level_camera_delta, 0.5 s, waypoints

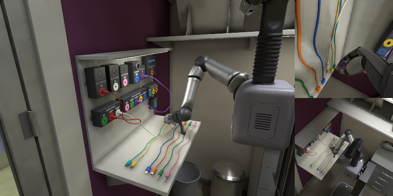R 128 470 979, 28 62 73, -94 0 35, 8, tips 13 25 104, 13 53 106, 6 37 62, -9 34 56. Base. Camera 534, -1 30 96, 100 4 0

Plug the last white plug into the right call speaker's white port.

R508555545500507501501t500500501i501501500m500500500r500500500
